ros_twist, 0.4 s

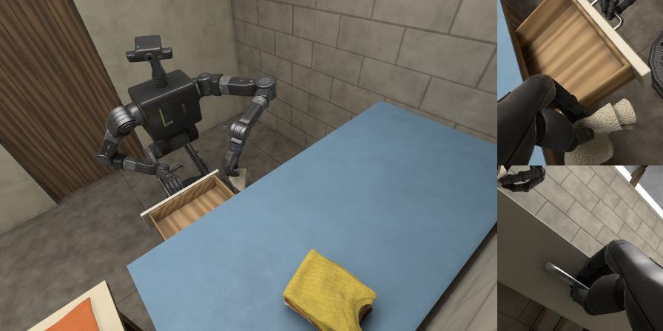R 304 -150 711, 88 -1 -47, 47 1 88, 0, tips 15 42 123, 20 51 124, 4 48 124, -12 52 122, -28 56 110. L 457 74 822, 0 23 -97, -1 97 23, 6, tips 16 -31 126, 22 -52 126, 5 -53 126, -12 -47 122, -27 -49 109. Base. Camera 1264 -354 1712, -61 39 -69, 61 79 -9

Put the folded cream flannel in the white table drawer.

right_twist: {linear: {x: 0.000, y: 0.000, z: 0.000}, angular: {x: 0.00, y: 0.00, z: 0.00}}
right_gripper: {position: 0.000}
right_thumb: {thumb_x: 0.000, thumb_y: 0.000, thumb_z: 0.000}
right_index: {index_x: 0.000, index_y: 0.000, index_z: 0.000}
right_middle: {middle_x: 0.000, middle_y: 0.000, middle_z: 0.000}
right_ring: {ring_x: 0.000, ring_y: 0.000, ring_z: 0.000}
right_little: {little_x: 0.000, little_y: 0.000, little_z: 0.000}
left_twist: {linear: {x: -0.001, y: -0.051, z: -0.018}, angular: {x: 0.08, y: 0.00, z: 0.00}}
left_gripper: {position: 0.000}
left_thumb: {thumb_x: 0.000, thumb_y: 0.000, thumb_z: 0.000}
left_index: {index_x: 0.000, index_y: 0.000, index_z: 0.000}
left_middle: {middle_x: 0.000, middle_y: 0.000, middle_z: 0.000}
left_ring: {ring_x: 0.000, ring_y: 0.000, ring_z: 0.000}
left_little: {little_x: 0.000, little_y: 0.000, little_z: 0.000}
cmd_vel: {linear: {x: 0.000, y: 0.000}, angular: {z: 0.000}}
